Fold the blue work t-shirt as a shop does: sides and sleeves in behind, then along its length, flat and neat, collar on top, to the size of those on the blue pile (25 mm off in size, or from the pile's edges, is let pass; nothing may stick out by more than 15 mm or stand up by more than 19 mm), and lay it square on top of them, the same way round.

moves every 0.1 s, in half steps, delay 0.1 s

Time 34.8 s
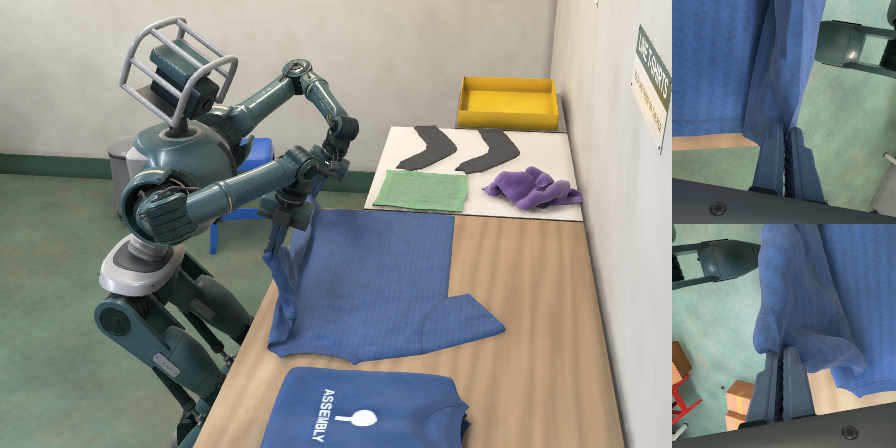C527 R461718651469595505594531483003e420673601 L480743772458590507411457516004e471678835

R439502511 L480502504498500492500
R439504511 L480502504499500494500
R441506513 L482502504499500494500
R445508512 L484502503
R451508511e472510492 L486502503499500496500
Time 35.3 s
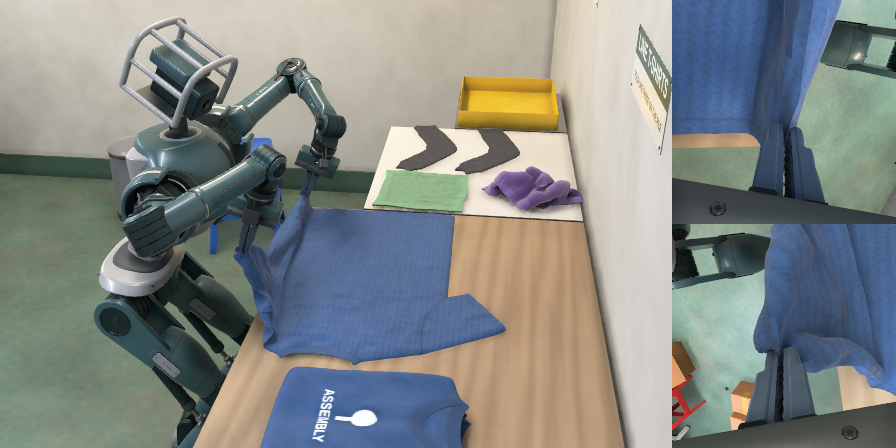C527 R445719654470595505594531483003e411678597 L475743773464593506408463516004e467678838

R459508509 L488504503499500496500
R475506506
R490502502
hold
hold
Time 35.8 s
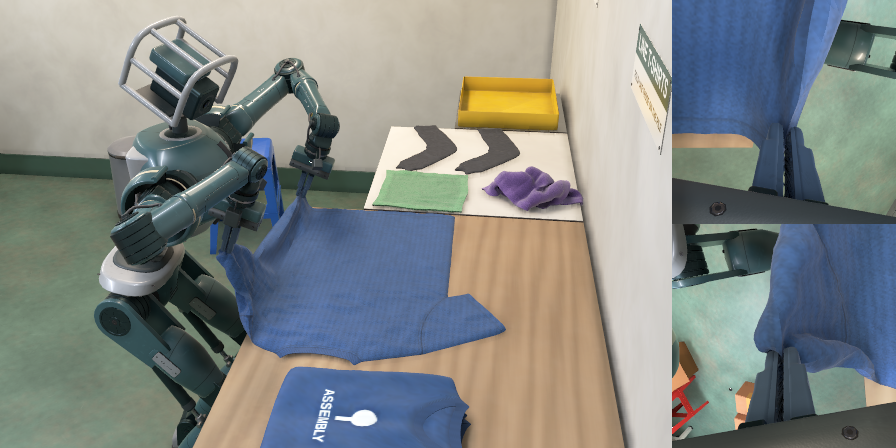C527 R437721656469595506594531483003e406680596 L472744773466594506408465516004e465678840

hold
hold
R502500500
R511500495 L502498500
R525500492 L506498499500500502500
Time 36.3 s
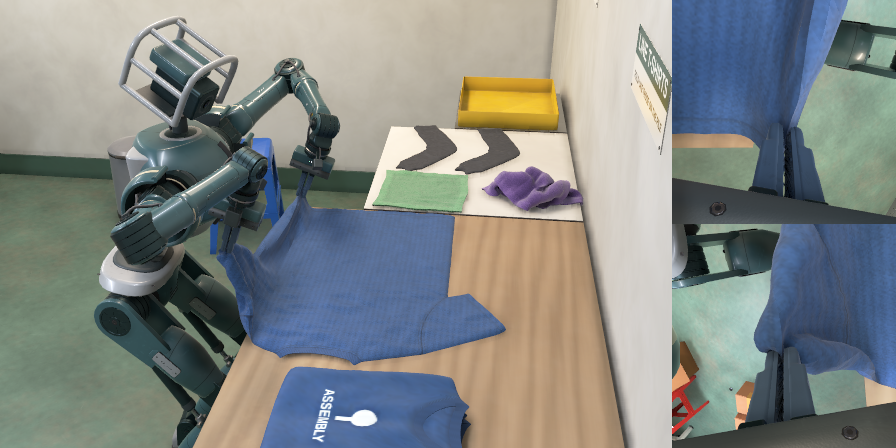C527 R437721656469595506594531483003e406680596 L472744773466594506408465516004e465678840

R533502491 L510498498501500504500
R536502488 L512500497501500504500
R538502488500500502500 L514498497501500504500
R540502487 L514498499501502504500
R542502487500500502500 L514500499501500506500
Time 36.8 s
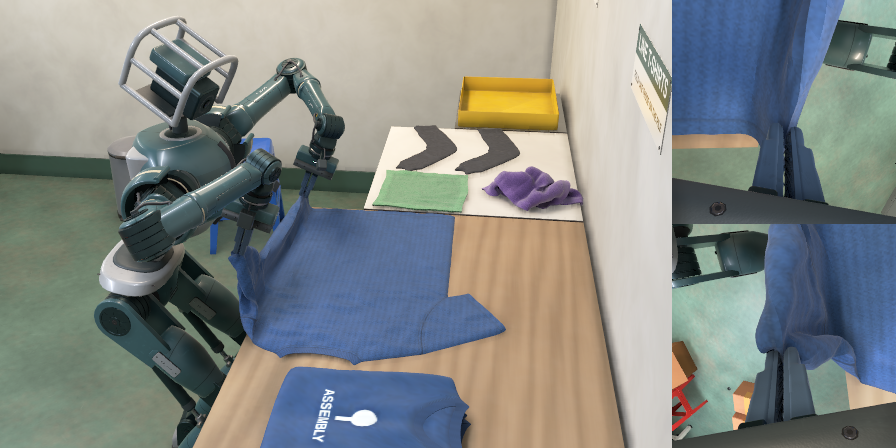C527 R445721653468595506593532483003e410679596 L475743773463593506409463516004e467678838

R546504486e523486509 L514500497501500506500
R548504487500500502500 L516500497501500506500
R548504487 L516498499501500506500
R546506488500500502500 L516500499501500506500
R549510489501500504500 L518500496501500506500
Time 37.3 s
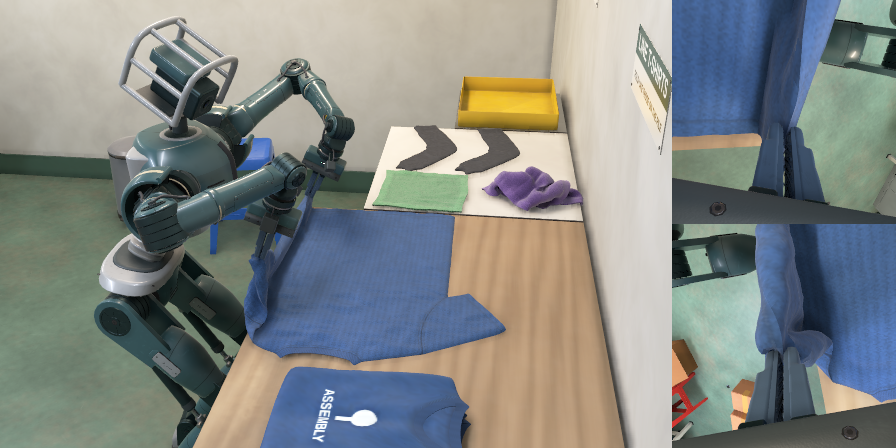C527 R457722650466594506592534483003e417676599 L479743772458591507411458516004e470677835

R549512489501500506500 L518500496502500508500
R549516489502500508500 L518502498502500508500
R549520489502500508500 L516502499502500508500
R549522489501500506500e541496520 L518504498502500508500
R547524490501500506500 L518504496502500508500
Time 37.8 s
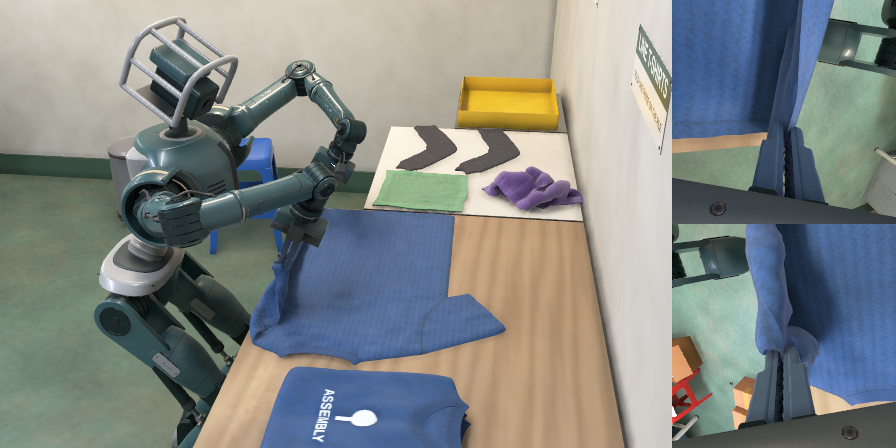C527 R469726647461592507590540484003e427675603 L483744771452587509414452515004e474678831

R545524490501500506500 L518506498502500510500
R543528493502500508500 L516506497500500510500
R543528493502500508500 L516508497500500508500e514498481
R541528493502500508500 L516508499502500508500e514498481
R537528492502500508500 L516508499502500508500
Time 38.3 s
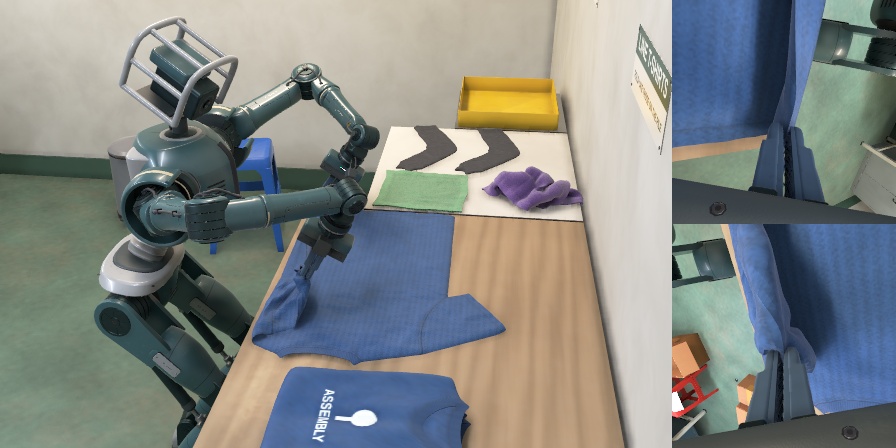C527 R481732645454589508587546484003e438677608 L488745771445583509418445515004e478679827

R536530494502500508500 L516508497502500508500
R534530495502500508500 L516508497501500506500
R532530495502500508500 L514510497501500506500
R527532494500500508500 L512512499501502506500
R525532494500500508500 L512512499501500506500
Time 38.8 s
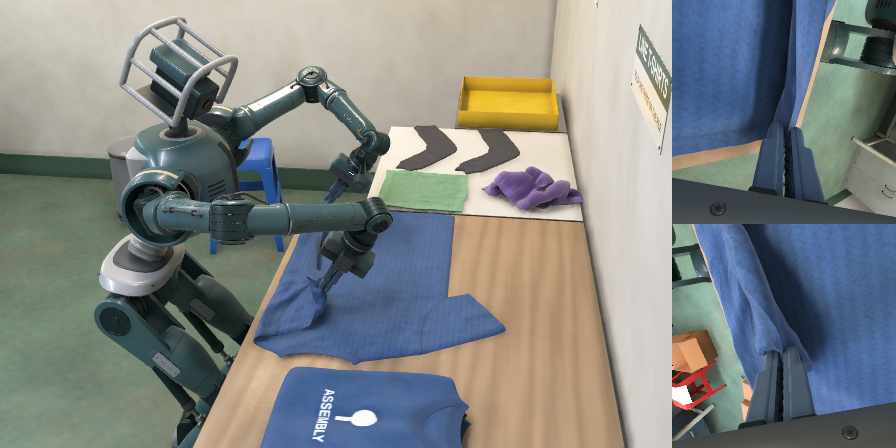C527 R490740643448585510583553485003e448681614 L492747770440580510422439514004e482680823

R523530495501500506500 L512512497501500506500
R522528497501500506500 L512512497501500506500
R520526498501500506500 L510512498501500506500
R516526497501500506500 L510512498
R514524497501500504500 L508510498501500504500
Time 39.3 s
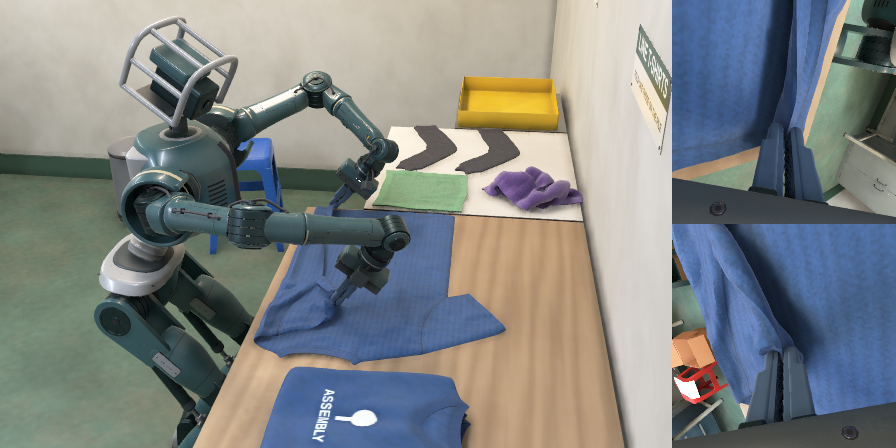C527 R496747642443581510580558485003e456687620 L495751770436576511425435513004e485683819

R512522499501498504500 L508508498501500504500
R510520500501500504500 L506508499
R506512499
R502504500500500502500
L500500500
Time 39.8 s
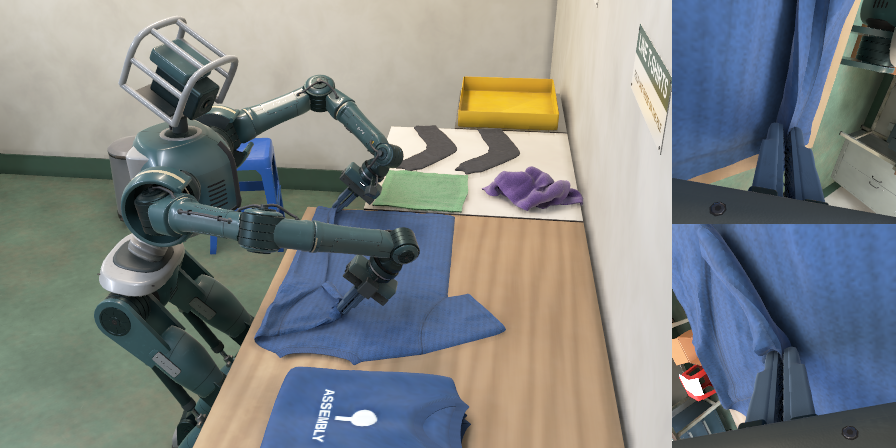C527 R499753642440579511578561486003e460692623 L496753769434575512427433513004e486685817

R500500500
L500500500500500502500
hold
hold
R502500500
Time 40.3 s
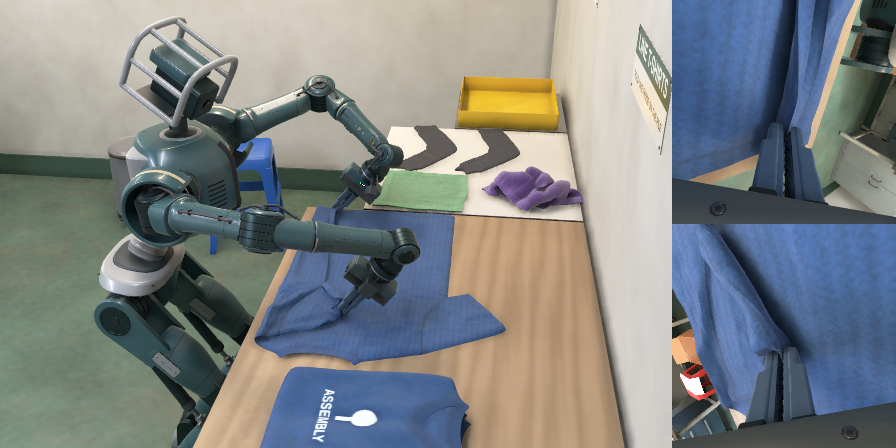C527 R499753642439579511578562486003e460692624 L496753769434574512427433513004e487685817

R506500499 L502500502
R508500498
R510502498 L504502499
R510502498
R510502498 L502502500
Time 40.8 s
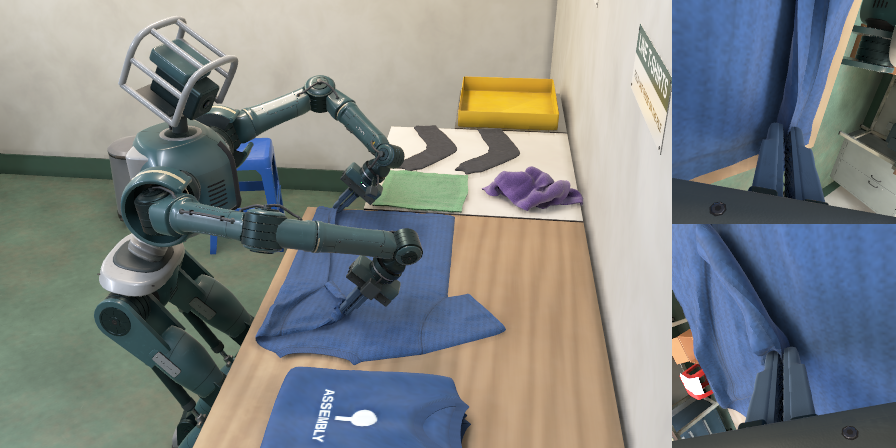C527 R501753641439579511578562486003e461693625 L497753769434574512427433513004e487685816

R506500499
hold
hold
hold
R500500500500500500515 L500498500500500500514
R500498500
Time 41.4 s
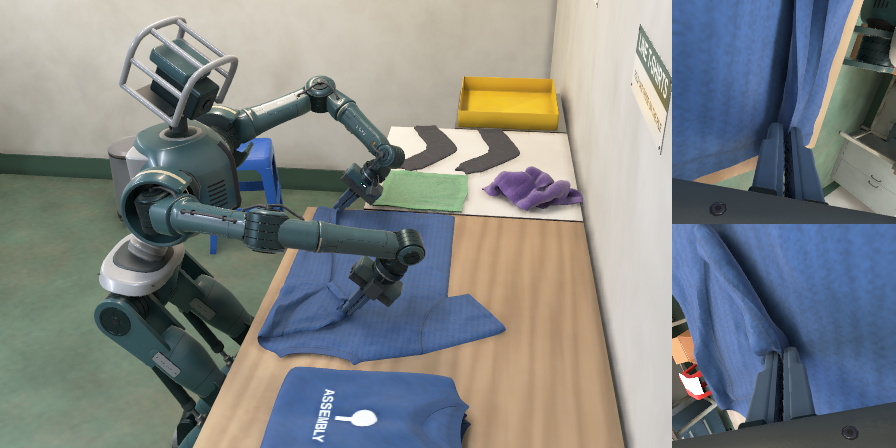C527 R502753641439579511578562486003e462693626 L497753769434574512427433513005e487685816

hold
L502500500
R508500498499500496500 L510500498500500498500
R516500497499500494500 L520498496499500496500
R522500497498500490500 L527498494499500494500
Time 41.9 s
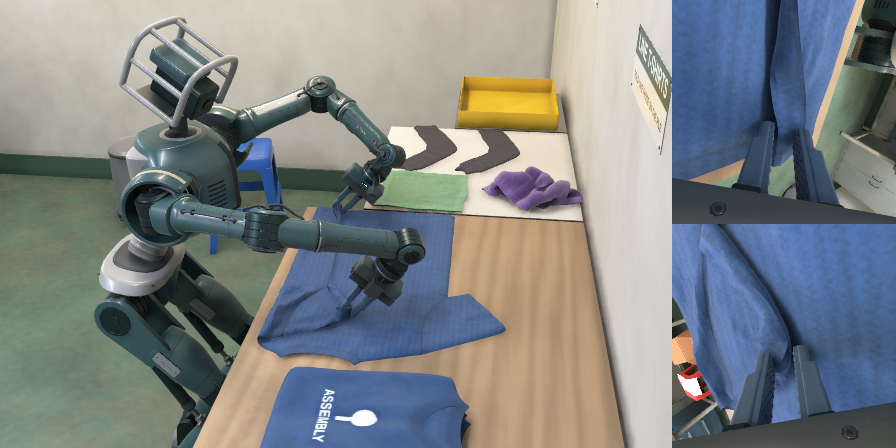C527 R503753641441580511579560486018e462693626 L498753769435575512426434513018e487685816

R522502497497500488500 L530500496498500492500
R523500495497500488500 L530500496498500490500
R525498494497500486500 L531496493497500488503
R528498496497500484500 L531494493497500486503
R530496496496500482503 L529490494496500482500
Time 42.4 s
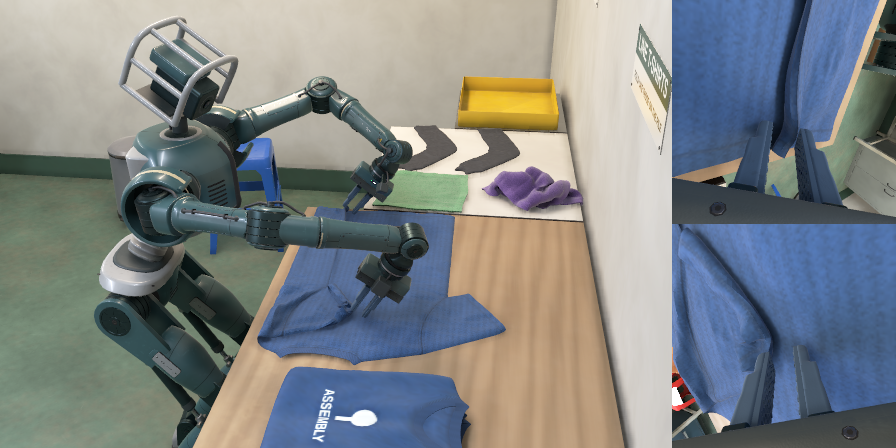C527 R509752640450586509585551485018e463692628 L506752767441580510421440514021e488685813

R530492496496500482500e496480501 L528488496496500482500e494480499
R528486496498500480500 L524484497498500482503
R523482495498500480500 L521482495498500480500
R520480496496502480505 L520480496496500480503
R518478496496502480500 L518480496496500480500
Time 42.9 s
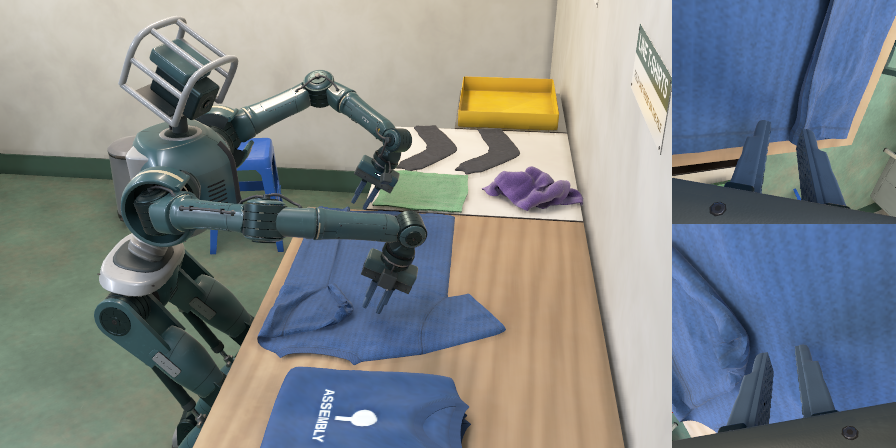C527 R516749639465593506592536484025e462688627 L513748766455589508412455516027e487680814

R516476497496500480504 L516478497496500482503
R514474497498500482500 L514476497496500482500
R512474499499500484500 L514474497496500482500
R510472500497500484500 L512474497496500482500
R506472499497500484505 L510474498499500484505
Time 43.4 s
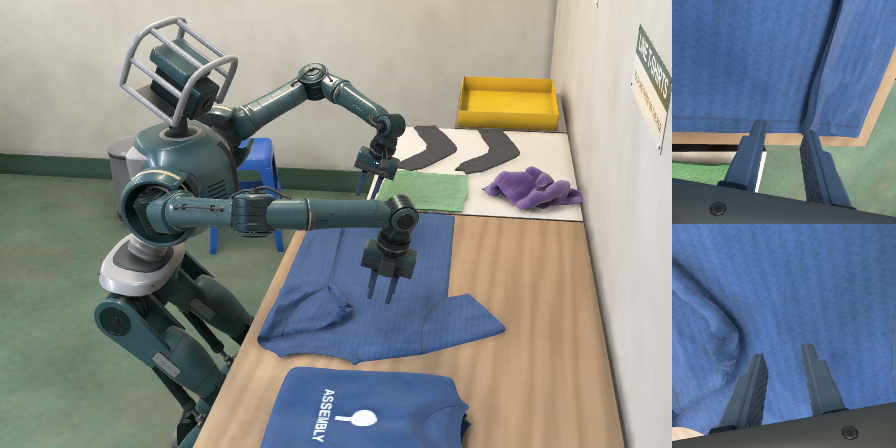C527 R520743638480598504596520483030e457682623 L517742765470595505406470517030e483676818

R506472499497500486500 L506476501499500486500
R504474499497500488500 L504476499497500488500
R502476502498500490500 L504480499498500490500
R500480500498500492500 L504482499498500492500
R500488498499500494500 L502490500499500494500
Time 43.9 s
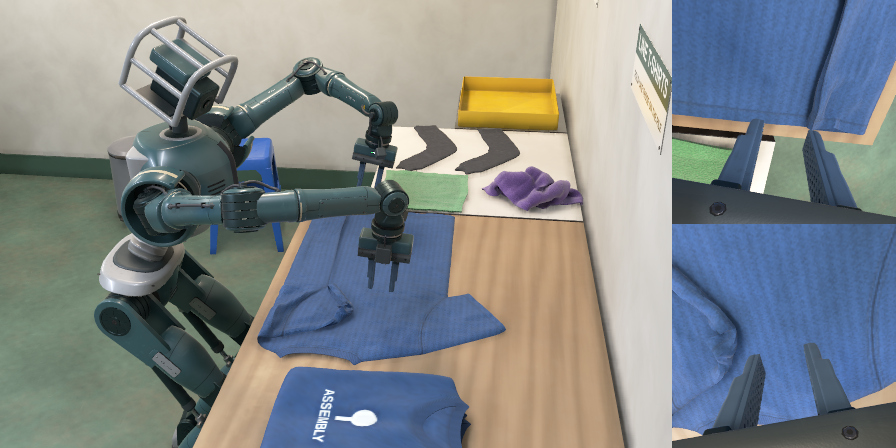C527 R521736638491600501598509482035e453678620 L518736765481598503403481518035e480673821

L500496500
hold
hold
R492500500500508500500
R483500498500514500500
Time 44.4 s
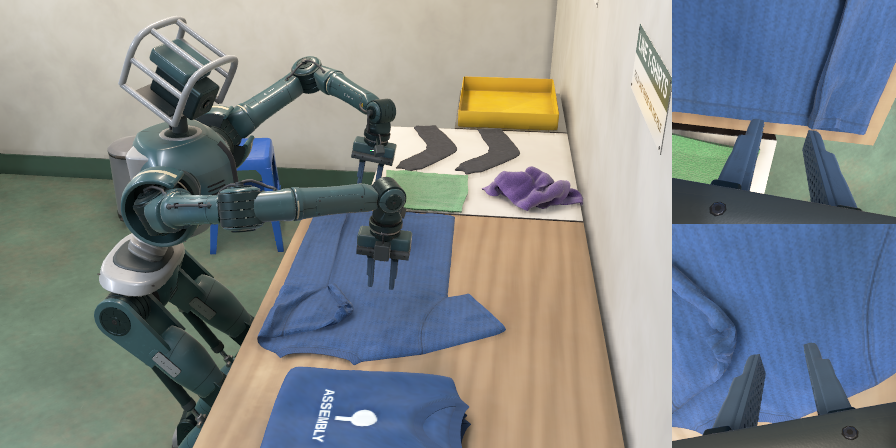C527 R521735638493600501598507482035e452677619 L518735765483599503403483518035e479672821

R476500495500520500500
R472500496500522500500
R469500497500524498500
R467500497498526498500e469488480
R464500496498530498500e467486481
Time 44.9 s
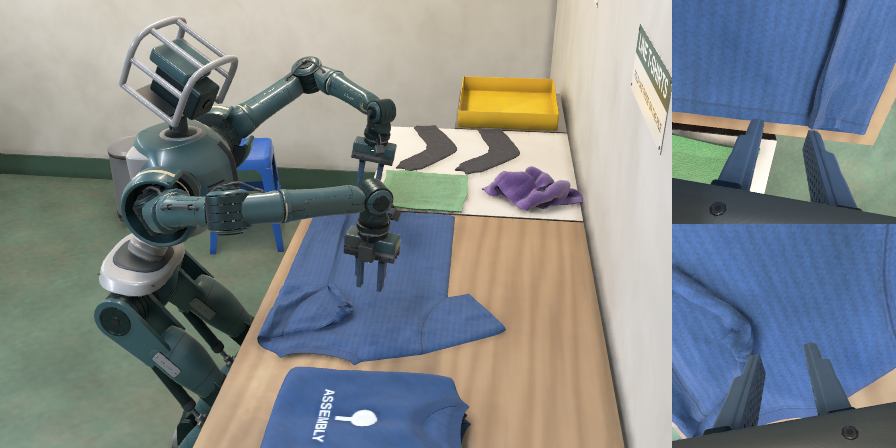C527 R514735637495600502593505463035e446676614 L518735765483599503403483518035e479672821

R462500496500532500500
R460500494500532498500
R458502495498534498500
R456502495498536498500
R454502496500538500500
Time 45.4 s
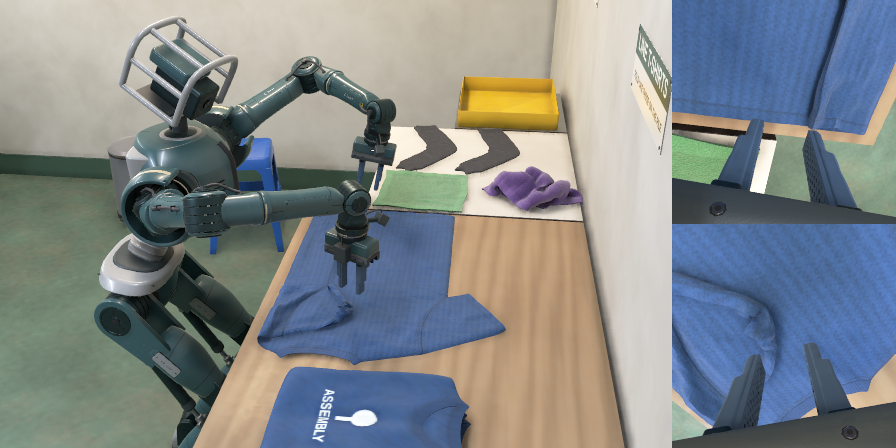C527 R504736636497600501578503438035e436674608 L518735765483599503403483518035e479672821

R454502496500538500500
R454502496498538498500e458514474
R452502496498540498500e458520474
R452502496498540498500e456518477
R450502497498538500500e457510483
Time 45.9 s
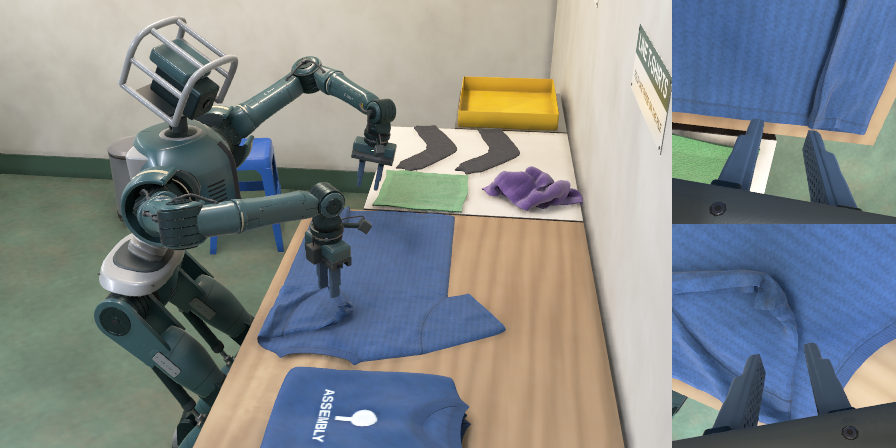C527 R491736634499600501552501415035e425676601 L518735765483599503403483518035e479672821

R452504498500538500500
R450506497500538500500
R450508497500536500500e459532480
R452512496500534502500
R454514496500534502500
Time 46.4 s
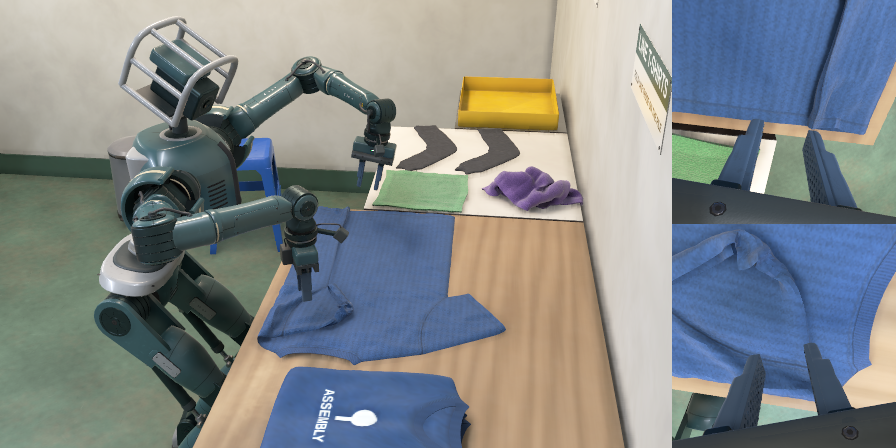C527 R479738634501600500521500402035e414681596 L518735765483599503403483518035e479672821

R456516497500532502500
R459518501500532500500
R466520501500530500500
R469522501500526500500
R472524502500522502500
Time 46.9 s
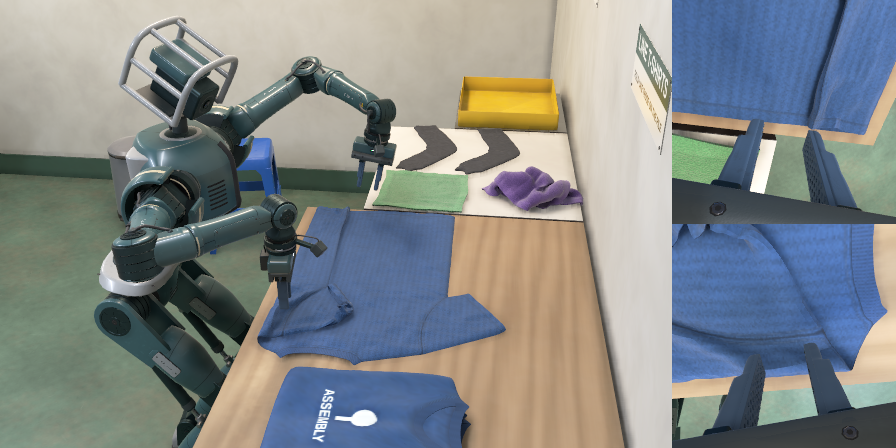C527 R468742633501600500493500400035e405688593 L518735765483599503403483518035e479672821

R476530501500518502500
R482544502
R488554503
R500540502500500500500
R512516499
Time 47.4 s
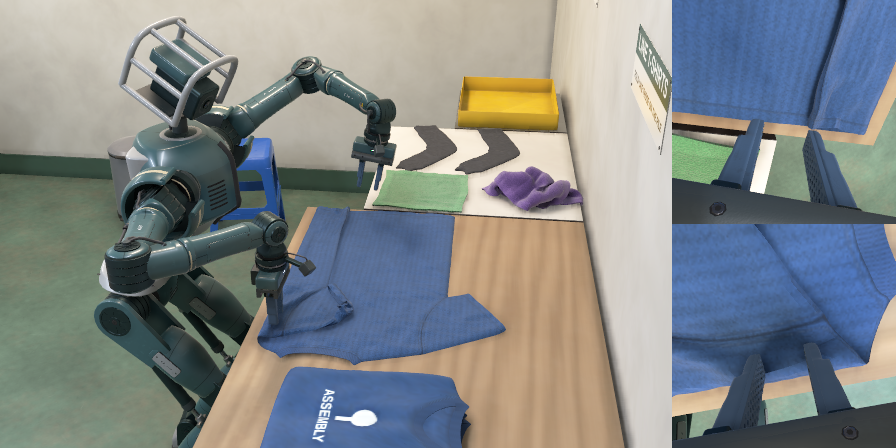C527 R463753634500600500483500402035e400694592 L518735765483599503403483518035e479672821

R521502495
R525502494
R530502496
R532502495
R534502495
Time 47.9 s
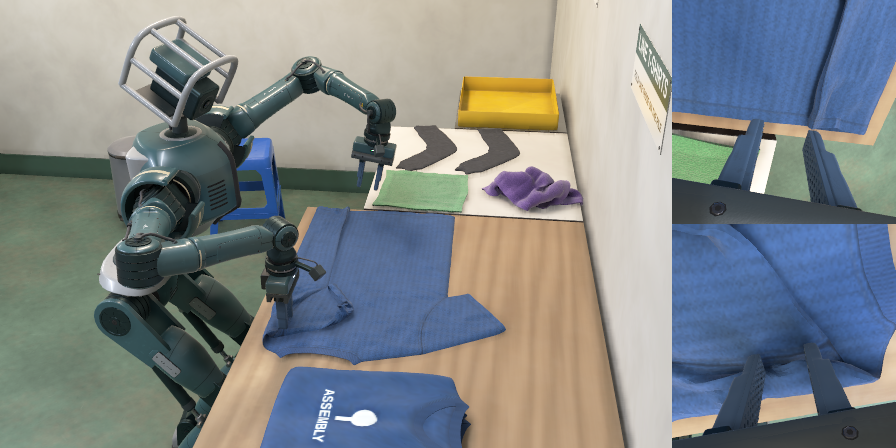C527 R469754633500600500482500402035e405692593 L518735765483599503403483518035e479672821

R536502494
R536500494
R532500495
R530500498
R528502498
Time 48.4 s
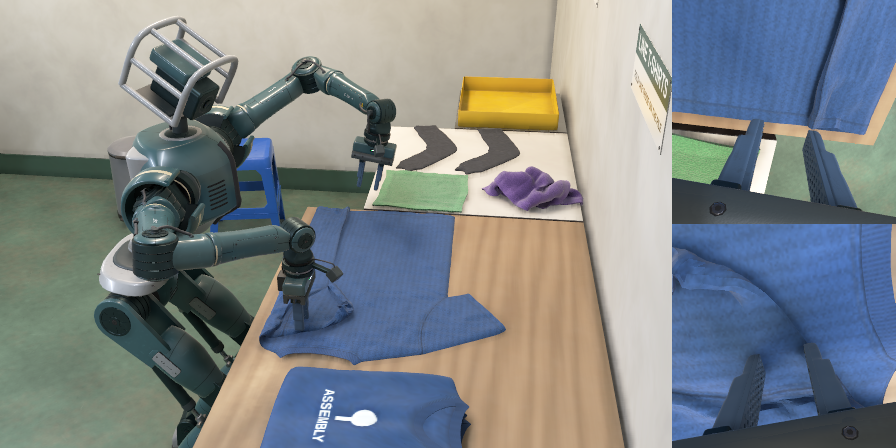C527 R478755631500600500482500402035e413689594 L518735765483599503403483518035e479672821

R524502499
R522498497500500500504
R520488500
R521478504500500500505
R524470509
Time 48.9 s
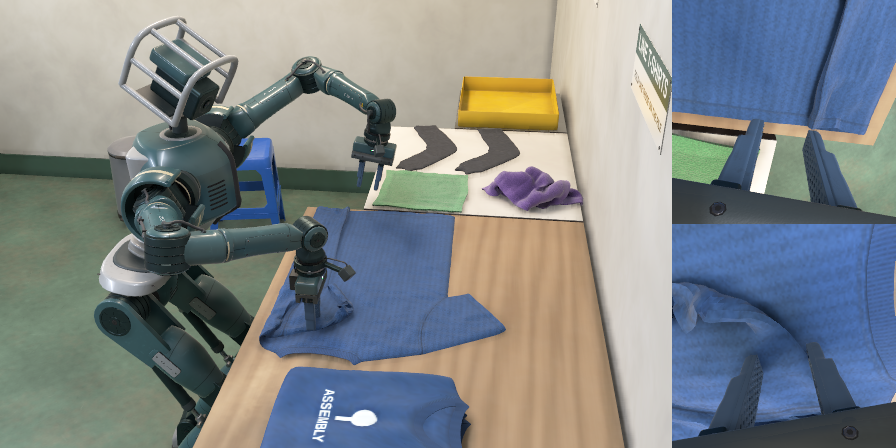C527 R484753631500600500482500402043e418687596 L518735765483599503403483518035e479672821

R525470513500500500504
R519476520
R510482528500500500504
R506486538
R504488544500500500504
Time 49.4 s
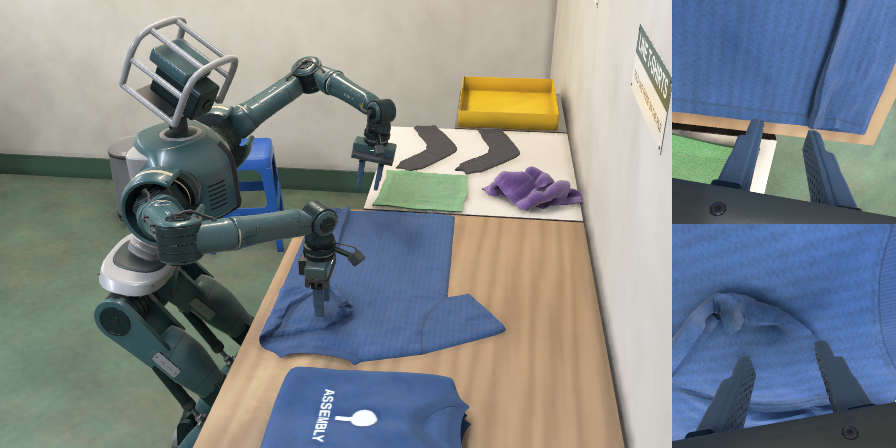C527 R489747637500600500482500402052e424683599 L518735765483599503403483518035e479672821

R500494547
R494496548
R492496547
R492498541
R495500524
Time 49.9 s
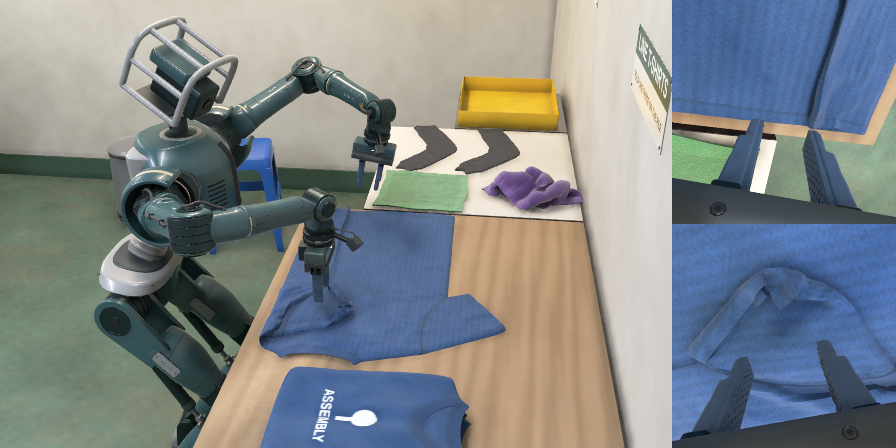C527 R488745649500600500482500402056e429680602 L518735765483599503403483518035e479672821

R498500509500500500503
hold
R500500500
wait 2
R500508500e500496502
R500516500
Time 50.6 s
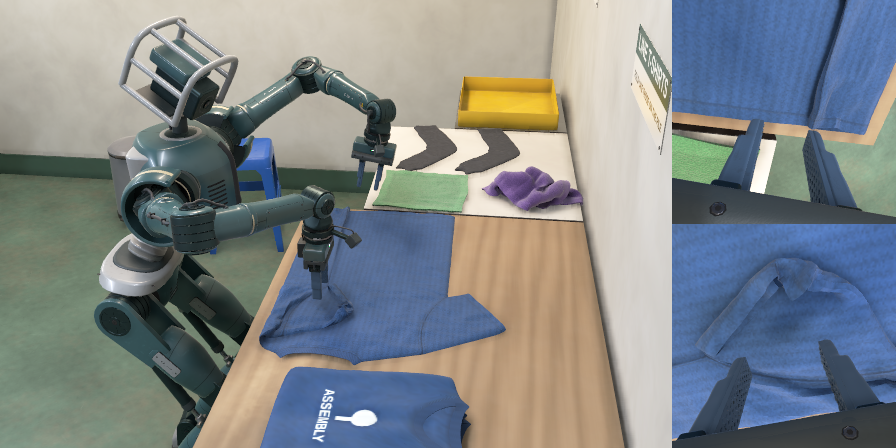C527 R488745651500600500482500402059e431680603 L518735765483599503403483518035e479672821

R498522502
R498524502
R498526502
R498526500
R498524500
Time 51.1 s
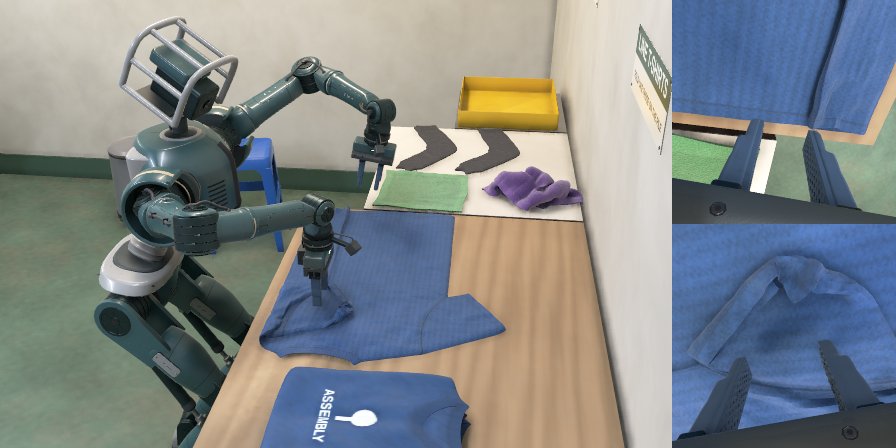C527 R487751651500600500482500402059e432681603 L518735765483599503403483518035e479673821

R500520500
R508512500
R514504499
R518498498
R520498496
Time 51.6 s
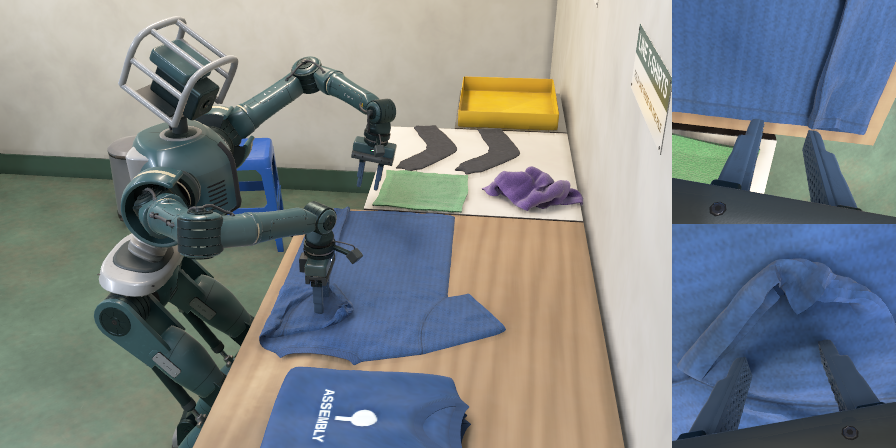C527 R489755651500600500482500402059e433682603 L518735765483599503403483518035e479673821

R523500495
R525502494
R530502496
R530500496
R532500495
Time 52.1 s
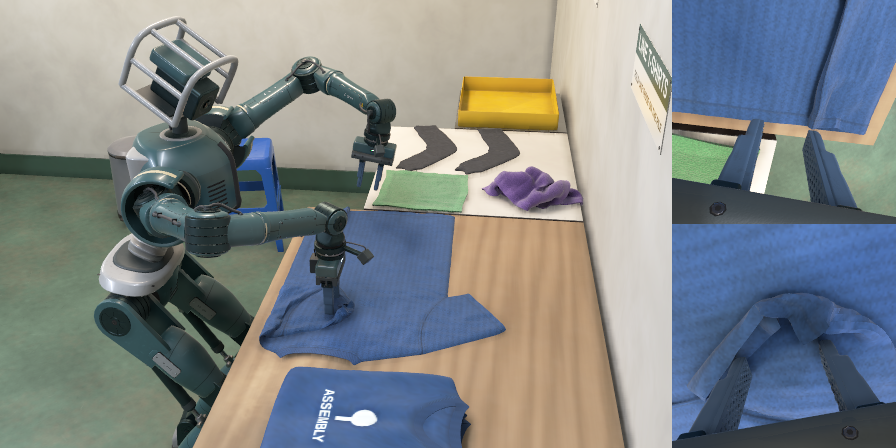C527 R495755650500600500482500402059e437683605 L518735765483599503403483518035e479673821

R531500493500500500497
R533500493500500500496e519496514
R536500494e519496514
R536500494500500498503e519498514
R533502493
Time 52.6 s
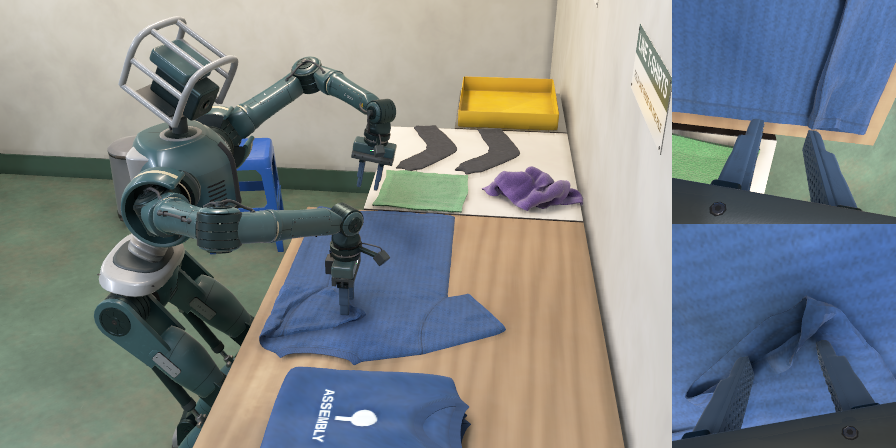C527 R503755648500600500482500402055e442682608 L518735765483599503403483518035e479672821

R533502493
R534500495
R532500495
R530500496
R527500494
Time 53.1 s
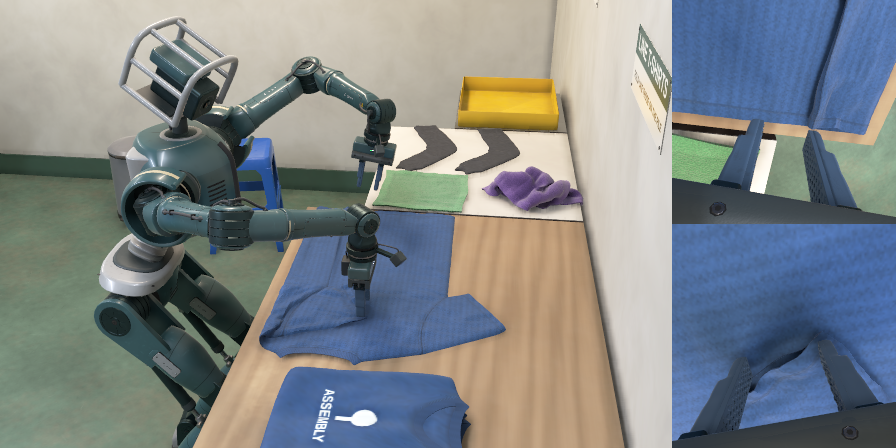C527 R512755647500600499482499402058e447683612 L518735765483599503403483518035e479672821

R527500494502500500500
R526500496
R522500497500500500500
R518500496
R518498496500498500497
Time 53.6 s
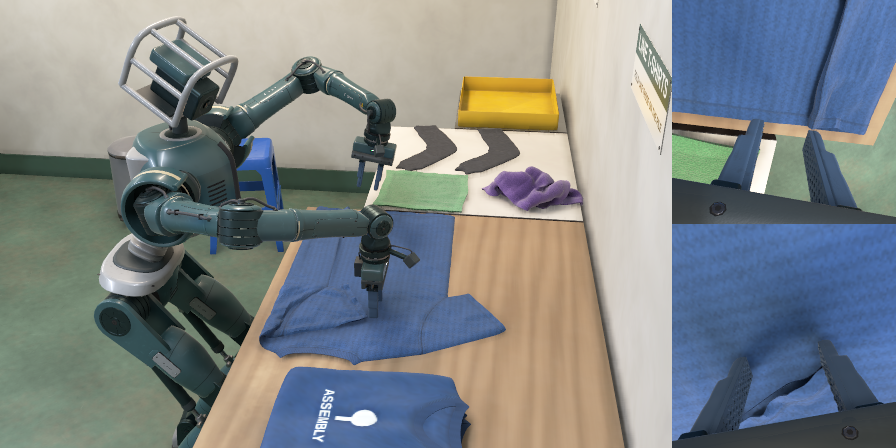C527 R519755646500600500482500402058e451685615 L518735765483599503403483518035e479672821

R521486495500496500500
R523474495500492500494
R523464493500486498500
R523460491500482498500
R519458492500476500500
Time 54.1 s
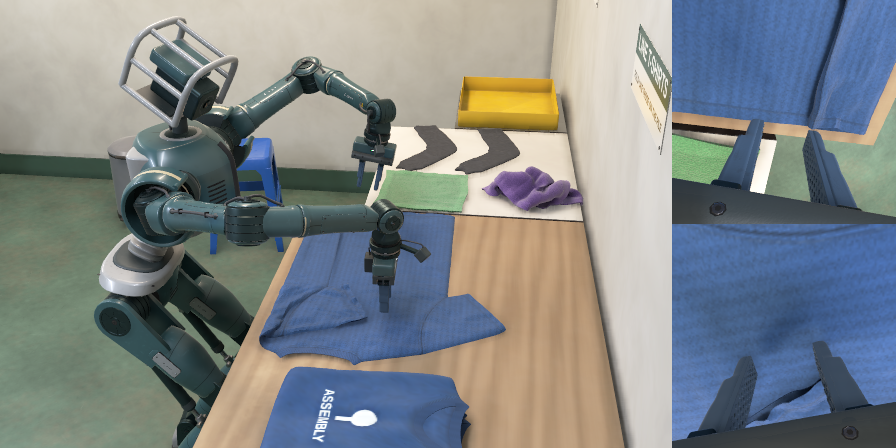C527 R524750644500600500488500401049e454684619 L518735765483599503403483518035e479672821

R513460493500470500495
R508462492500466500500
R507464492500466498497
R505470493500468500500
R502474491500472500500
